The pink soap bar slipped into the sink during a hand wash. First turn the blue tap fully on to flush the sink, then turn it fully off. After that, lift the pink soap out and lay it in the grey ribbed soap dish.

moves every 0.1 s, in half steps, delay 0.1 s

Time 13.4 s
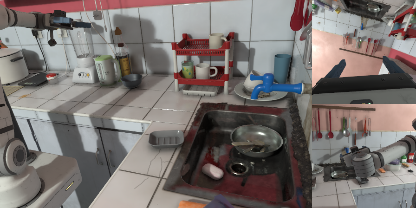C527 R419533502592507462534532589110e363518432

hold
R511506499504502501500
R528514497511506505492
R553528495523510508500
R579540491534516511489
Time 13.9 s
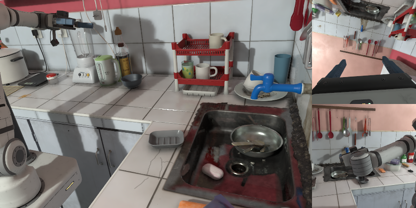C527 R423535502591511460535528589103e364518432

R598550487544520513500
R607556483550524512493
R609558477553528511500
R609558475556532508494
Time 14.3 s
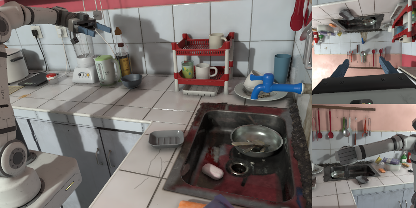C527 R442545499583532454548503588089e370520435

R608556471558534506500
R607554467561536505493
R606550462561538503500
R607548460562540499494
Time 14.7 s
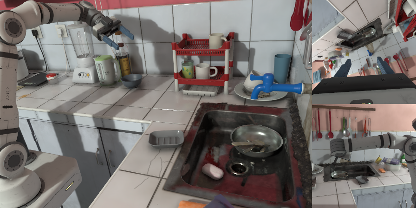C527 R465556493569555453568472568076e379522438

R605544458563544497500
R606538454563546495493
R605532450562548493500
R604528445560550492494
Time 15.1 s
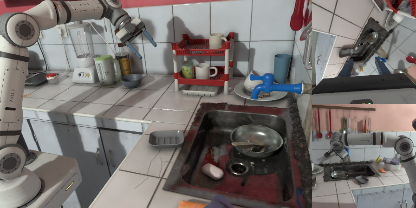C527 R489566483555575463583448519063e393525436

R603522441560550490500
R604518437561550488494
R599510432559552488500
R596504427557552487495
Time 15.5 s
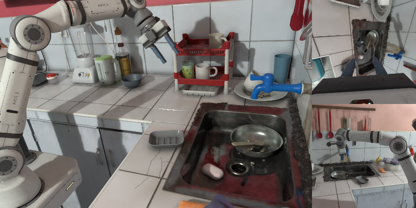C527 R508570472550583476578445472051e401527432

R595500423555552487500
R592496418553550484494
R589492415551550484500
R584488411549550485496
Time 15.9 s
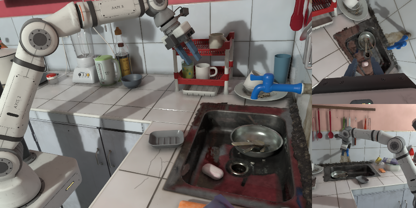C527 R527570456552585491555459427040e411529425

R579482406549548485500
R573482403547546483496
R564480407541542483500
R553480418534536486500
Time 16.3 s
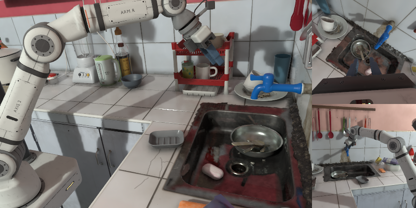C527 R543566436559581501522484404032e418532417

R539486442525526490500
R523490465516516494500
R508494483
R503498495502502499500
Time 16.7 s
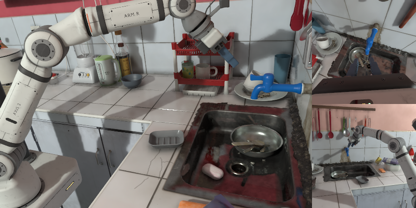C527 R550564426564577503506500400032e421533411

hold
hold
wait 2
R515504498
R532508494
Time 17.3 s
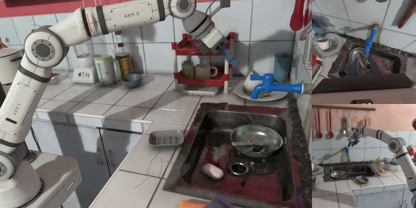C527 R551564425564576504505500400032e422534411

R548522491
R549528494
R542532496
R535532498
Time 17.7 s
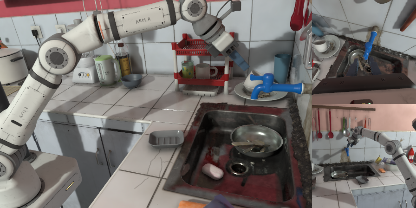C527 R559567424564577504505500400032e430541411

R523524498
R512514495
R496504491500492500500
R482500489500484500500
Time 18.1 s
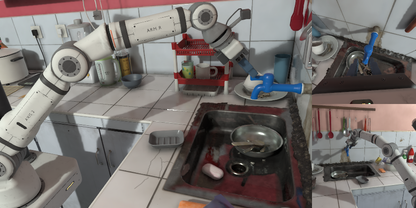C527 R564573423564577504505500400032e435546411

R472498489500478500500
R468500486500476500500
R470498480500474500500
R473498475500472500500
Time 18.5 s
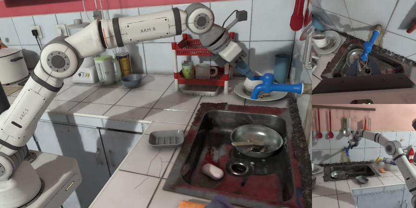C527 R559573421563577512519500402032e430540408

R481500470500470500500
R485500468500472500500
R492500467500474500500
R495500470500476500500
